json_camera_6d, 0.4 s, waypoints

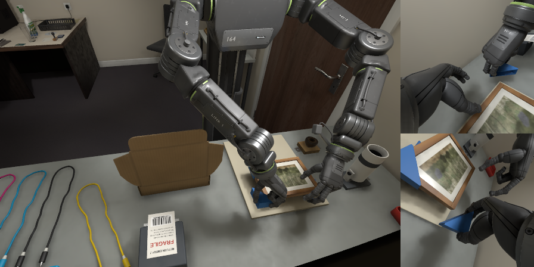R 186 197 581, -24 87 44, 97 21 10, 33, tips 12 15 104, 20 61 105, 4 59 105, -8 35 47, -18 35 43. L 306 155 579, -41 62 67, 19 -66 73, 61, tips 13 -3 105, 20 -76 106, 5 -76 106, -8 -34 56, -18 -33 50. Base. Camera 650, 0 -73 -68
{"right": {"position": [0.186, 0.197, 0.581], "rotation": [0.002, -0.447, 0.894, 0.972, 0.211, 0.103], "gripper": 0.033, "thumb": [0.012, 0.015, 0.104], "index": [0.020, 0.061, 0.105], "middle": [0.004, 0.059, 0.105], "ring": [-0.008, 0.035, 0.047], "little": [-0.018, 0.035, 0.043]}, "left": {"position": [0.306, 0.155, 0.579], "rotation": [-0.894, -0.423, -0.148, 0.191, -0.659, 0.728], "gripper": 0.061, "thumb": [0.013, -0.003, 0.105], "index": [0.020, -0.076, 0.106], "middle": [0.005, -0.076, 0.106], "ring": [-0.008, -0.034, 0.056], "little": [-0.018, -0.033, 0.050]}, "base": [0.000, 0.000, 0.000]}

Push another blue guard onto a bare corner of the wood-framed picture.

{"right": {"position": [0.185, 0.212, 0.597], "rotation": [0.002, -0.445, 0.896, 0.972, 0.211, 0.103], "gripper": 0.019, "thumb": [0.014, 0.026, 0.102], "index": [0.019, 0.057, 0.105], "middle": [0.005, 0.056, 0.104], "ring": [-0.009, 0.035, 0.047], "little": [-0.017, 0.034, 0.043]}, "left": {"position": [0.291, 0.113, 0.637], "rotation": [-0.899, -0.247, -0.361, -0.111, -0.669, 0.735], "gripper": 0.062, "thumb": [0.013, -0.003, 0.105], "index": [0.020, -0.075, 0.105], "middle": [0.005, -0.076, 0.106], "ring": [-0.009, -0.034, 0.056], "little": [-0.018, -0.033, 0.050]}, "base": [0.001, 0.000, 0.000]}
